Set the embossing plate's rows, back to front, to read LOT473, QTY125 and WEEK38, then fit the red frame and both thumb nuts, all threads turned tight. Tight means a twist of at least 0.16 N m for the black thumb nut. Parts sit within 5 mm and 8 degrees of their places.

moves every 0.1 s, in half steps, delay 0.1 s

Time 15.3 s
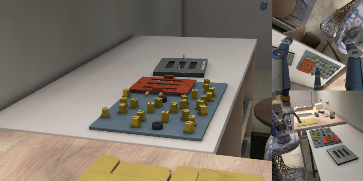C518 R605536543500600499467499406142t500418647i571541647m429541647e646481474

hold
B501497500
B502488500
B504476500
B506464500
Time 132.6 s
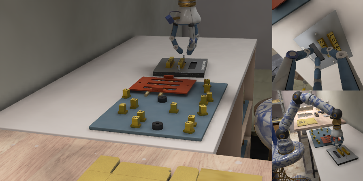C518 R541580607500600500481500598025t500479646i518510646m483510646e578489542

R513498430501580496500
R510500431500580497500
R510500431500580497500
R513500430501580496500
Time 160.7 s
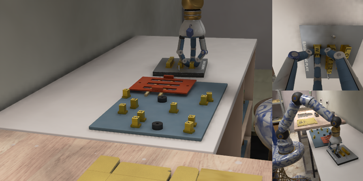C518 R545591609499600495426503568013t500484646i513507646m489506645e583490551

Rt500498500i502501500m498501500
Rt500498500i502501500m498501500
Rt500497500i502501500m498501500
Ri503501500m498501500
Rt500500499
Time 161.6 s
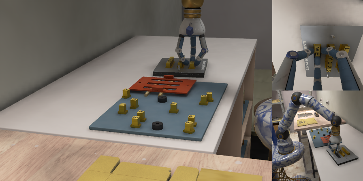C518 R545589609499600495426503567021t500481646i518509646m486508645e583489551

R484450469500488500500m497502501
R472464446500478500500
R456482418500466500500t500499500
R445494396501456498500
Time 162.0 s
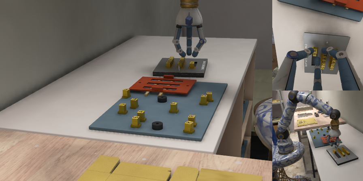C518 R541580601499600495419502559024t500480647i518510646m483510646e587486546

R440498384503452500500
R438500380502450501500
R438500380500450500500i501500500
R435500380500450500500
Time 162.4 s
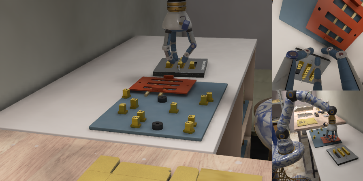C518 R529580577501600497404502528025t500479647i518510646m483510646e588483537

R434500379500450500500
R436500379502450501500
R438500380500450503500
R438500383500450503500
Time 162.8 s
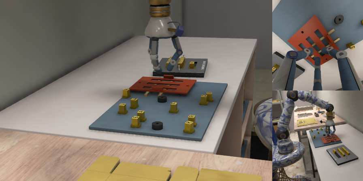C518 R515580552502600499400502492025t500479647i518510647m483510646e585484530

R437500381499450502500
R437500381499450502500
R443504392500454503500
R454508411500462503500
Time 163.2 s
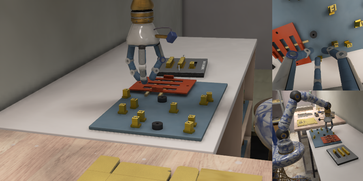C518 R502580528501600500410501457025t500479647i518510647m483510646e577487525

R468516435499474502500
R480522461499484502500e478514482
R491520482
R497514495
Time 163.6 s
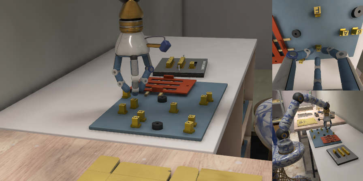C518 R496584516501600500418501442025t500479647i518510647m483510646e571491520

hold
hold
hold
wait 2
R502516501500498500500t500504500i497499500m503498500
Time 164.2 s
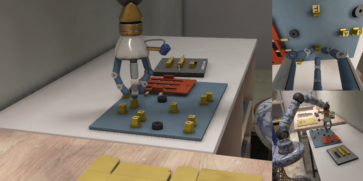C518 R495585516500600500418500442025t500479647i518510647m483510646e570492520

R502532501500496500500t500505500i496498500m504498500
R500532500t500505500i496498500
R500522500t500504500i496498500m503498500
R500510500t500503499i497498499m503498499
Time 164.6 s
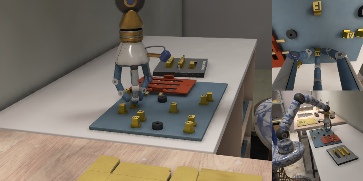C518 R495590516500600500419500441018t500483647i515509647m486508646e569493520

Rt500505497i493496496m507496496
R500502500t500508496i489493494m510494494
Rt500506497i492495495m508496496
Rt500504498i494496497m505498498
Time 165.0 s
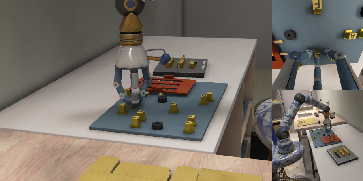C518 R495591516500600500419500441013t500486646i513508646m488507645e568494520

hold
hold
R500490500m505497498
R502478501
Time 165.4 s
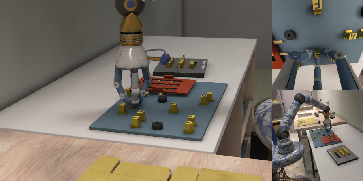C518 R495591516500600500419500441013t500486646i513508646m488507645e568494520

R503456505500502500500
R507440513500506500500
R518446535500514500500
R530464561500524500500t500506497i493494496m506497496
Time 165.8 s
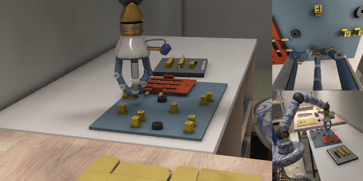C518 R496584517500600500418500442013t500485646i513508646m488507646e572491520

R546484589500536500500t500507497i492493495m508496496
R557494611500544500500i491493495
R564498621500550500500t500506497i493495496m505497497
R564498624501552498500t500507497i491494495m506496496
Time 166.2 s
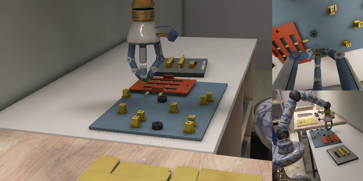C518 R505579534499600500407499463012t500486646i514507646m489506645e580486525

R564500624501550498500m507496496
R564500624501550498500
R565500626501550498500t500506498i493494496m505497498
R564498627501552498500t500507497i492494495m506496497
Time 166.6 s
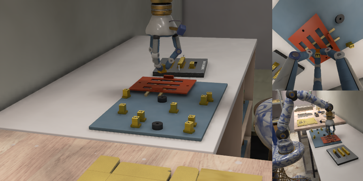C518 R518579559500600500400500499012t500486646i513507646m489506645e587483531

R564500624501550498500t500506497i493494496m505497497
R564500624501550498500t500505498i494495497m504497498
R565500623501550498500
R564500621500550500500
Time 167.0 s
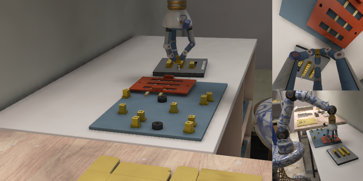C518 R532579585500600500406500535013t500485646i514507646m489506645e589483538

R557502608500544500500
R546506592503538500500
R532516562503526500500
R519522536503514500500e485514516
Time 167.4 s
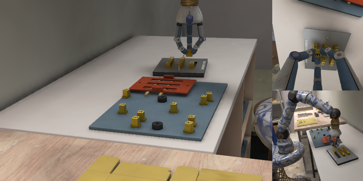C518 R544580608500600499422500563013t500485646i514507646m489506645e587486547

R507518516500506500500
R502510504
R500504500
hold
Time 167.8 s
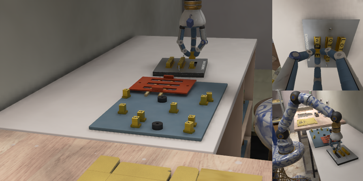C518 R546583613500600499427500568013t500485646i514507646m489506645e585488549

hold
Rm503498498
hold
hold
R503508503497496500500
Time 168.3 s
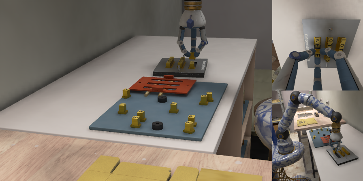C518 R546583613500600500426500568013t500485646i514507646m488506645e585488549

R505516504493492499500
R503522503
R500522500497498500500
R500520497
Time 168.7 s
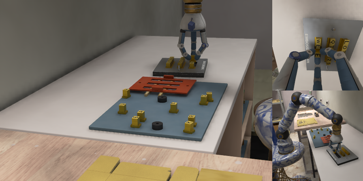C518 R547587613500600496424503565013t500485646i514507646m488506645e584489551

R501518498
R501514498
R500512500
hold
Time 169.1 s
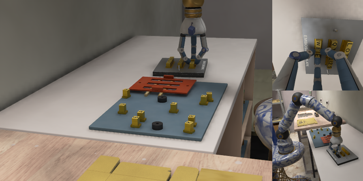C518 R547590613500600496424502565013t500486646i513508646m488507645e583490552

hold
hold
Rt500504498i496495498m502498500
Rt500501499i499498499m501499500
Rt500499500i501500500m499500500
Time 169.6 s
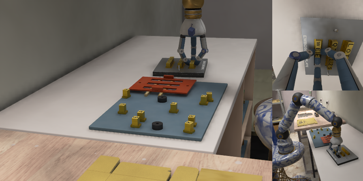C518 R547591613500600496424502565013t500486646i513508646m488507645e582491553

Rt500499500i501501500m499501499
Rt500498500i502501500m498501499
Rt500498500i502501500m498502500
R500500500t500497500i503501500m497502500
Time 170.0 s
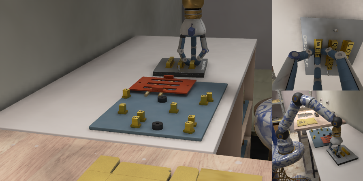C518 R547591613500600496424502565016t500484646i515509646m487507645e582491553

Rt500497500i502501500m497502501
Rt500497500
Rm498501501
R500498500
R500490500i501500500
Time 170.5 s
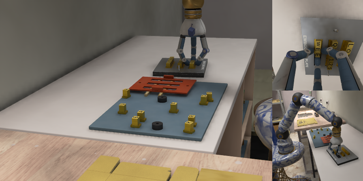C518 R547591613500600496424502565024t500480646i517510646m484509646e582491553

R500478497m499501500
R499458492
R498446477500502500500
R494456451500506500500
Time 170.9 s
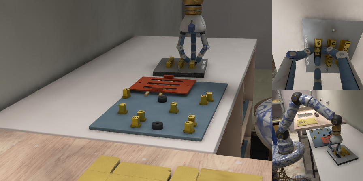C518 R547586612500600496424502565025t500479646i518510646m483510646e584489551

R489474419500510500500
R485490392501514498500
R483496372501516498500
R480498363500516500500
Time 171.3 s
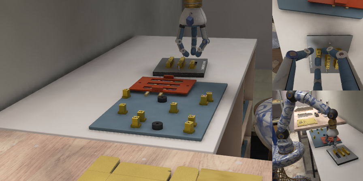C518 R544580597500600497429502570025t500479646i518510646m482510646e590483541

R482498361500516500500
R482500361498518499500
R481500358498518499500
R480500360500516500500
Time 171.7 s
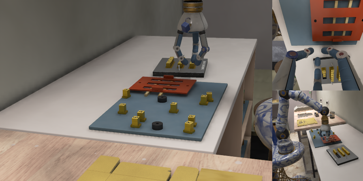C518 R540580568499600498438501578025t500479646i518510646m482510646e600478530

R481500361500516500500
R481500358498518499500
R480500363498518499500
R479500361499518502500
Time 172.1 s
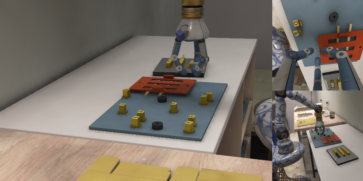C518 R536580539500600500448500585025t500479646i518510646m482510646e605476524

R480500360499518502500
R480500360497516500500
R479500361498516499500
R479500361498518499500
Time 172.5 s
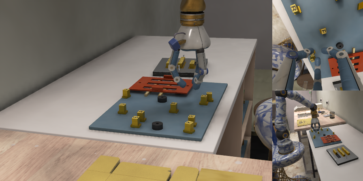C518 R532580511500600500458500591025t500479646i518510646m482510646e602477519

R480502363500518500500
R482506377499516502500
R484510396497512500500
R490518430497508500500
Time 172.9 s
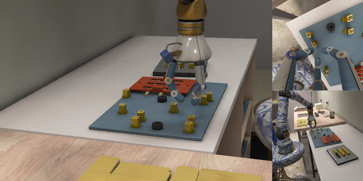C518 R528581483500600501470499595025t500479646i518510646m482511646e595480510

R493524458498506499500
R497520482
R498512496
hold
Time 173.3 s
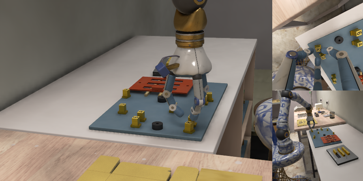C518 R527585473501600501474499597025t500479646i518510646m482511646e589483505

hold
hold
hold
hold
R499516502t500504500i496498500m503498500
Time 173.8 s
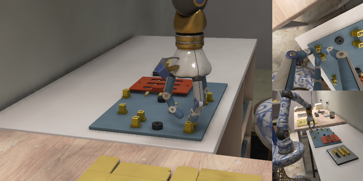C518 R527585473501600500474500597025t500479646i518510646m482511646e589483505

R499530502499498502500
R499530502t500504500m503498500
R500522503t500504500i496498500m504498500
Rt500501499i498499499m501499499
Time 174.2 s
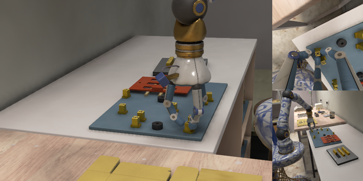C518 R526590473500600500473500596018t500483646i515508646m485509646e587484504

R500504500t500504498i495497497m505497497
Rt500505497i493496496m506496496
Rt500504499i496497498m503498499
Rt500504499i496496498m503498499
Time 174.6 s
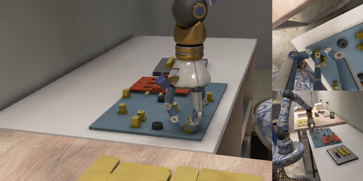C518 R526591473500600500473500596013t500485645i513508645m488507644e587484504

hold
Rt500504498i495496497m504498498
hold
Ri495495497
R500492500m504498498
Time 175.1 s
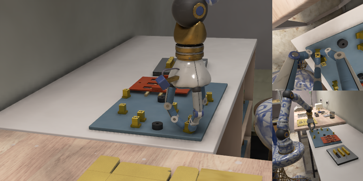C518 R526591473500600500473500596013t500485646i513508645m488507645e587484504

R499480502t500505498
R501458506m505498498
R501442514
R505446535500496500500i494494496m505497497
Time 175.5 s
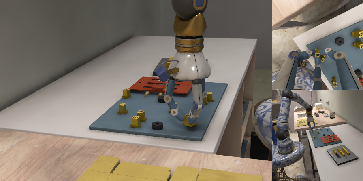C518 R526586474500600500473500596013t500485646i513508645m489507645e589483505

R508464560500492500500t500506497
R512482590501490498500i493494496m506496497
R516494614503488500500m505497497
R519498629502486501500
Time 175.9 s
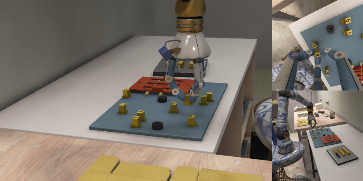C518 R528579488500600500468500595012t500485646i513507645m489506644e596480512

R519500634500486500500
R518500633501486498500
R517500635501484498500
R518498636503484500500
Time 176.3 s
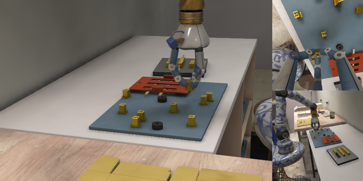C518 R532579515500600499458500591012t500485646i513507645m489506644e603477519

R519500634503486500500
R519500634503486500500
R518500633501486498500
R518500636501484498500
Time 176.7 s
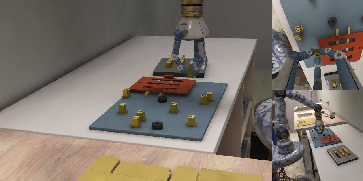C518 R537579543499600499448500586012t500485646i513507645m489506644e605476524

R518500633503484500500
R518500633503486500500
R518498636503486500500i494493496e459514528
R517500635503486500500
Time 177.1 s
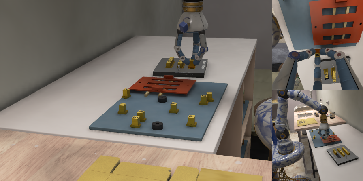C518 R541579571500600499440500580012t500485646i513507645m489506644e601478530

R516500632502484501500
R518500633502486501500
R518502630501486498500
R516504616503488500500
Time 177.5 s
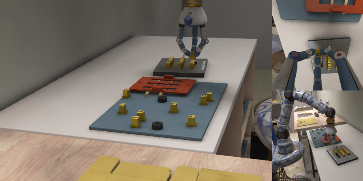C518 R545579598500600499432500573012t500485646i513507645m489506644e592482539

R511510594503490500500
R509516562502492501500
R502522535
R500516516
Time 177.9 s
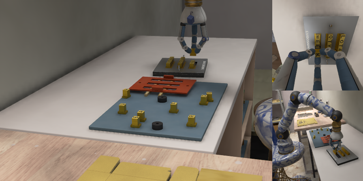C518 R547581616500600499427500568012t500485646i513507645m489506644e585488550

R501510506
R500504500
hold
hold
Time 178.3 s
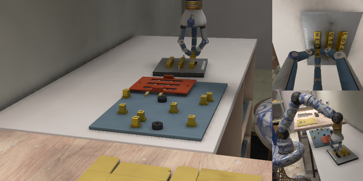C518 R547583617500600500427500568012t500485646i513507645m489506644e584489552

hold
hold
R502508501494508501500
R503518505489514501500
R502524504489512501500
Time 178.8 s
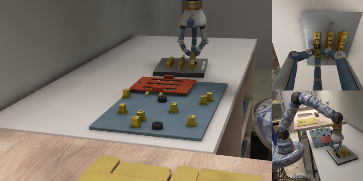C518 R547584617499600499428501569012t500485646i513507645m489506644e584490552

R502522501
R501520496
R500518497
R498514499
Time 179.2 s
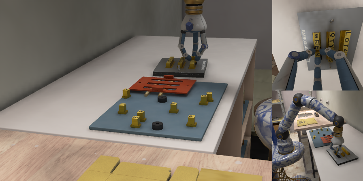C518 R548589617499600494432504573012t500485646i513507645m489506644e582492555

R498510499
R500506500t500507497m504496498
R500504500
hold
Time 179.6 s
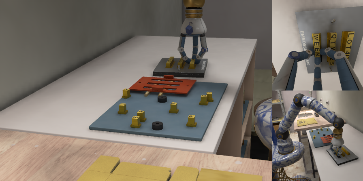C518 R548591617499600494432504573012t500485646i513507645m489506644e582493556

hold
Rt500505497i495495497m503498498
Rt500502499i498498499m501499499
Rt500499500i501500500m499500500
Rt500499500i501501500m499501500
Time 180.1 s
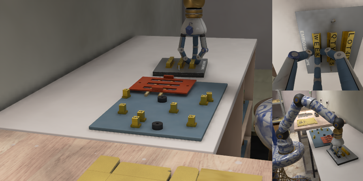C518 R548591617499600494432504573013t500484645i513507645m489506644e582493556

Rt500498500i502501500m498501500
Rt500498500i502501500m498501500
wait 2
R500498500i502501500
R500490500
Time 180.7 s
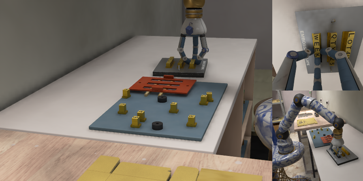C518 R548591617499600494432504573018t500481646i515508645m486507644e582493556

R498478499
R494458492500506500500t500499500i501501501m498502501
R487444481500512500500t500498501i501501501m497502502
R472452459501526498500i501501501m496502502
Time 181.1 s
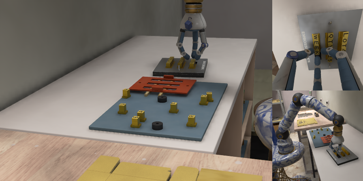C518 R547585616498600494434503575020t500481646i517509646m486508645e583491554

R455474435501542498500
R437490410501560498500m498501500
R425498395501570498500m499501500
R420500389501574498500i501501500
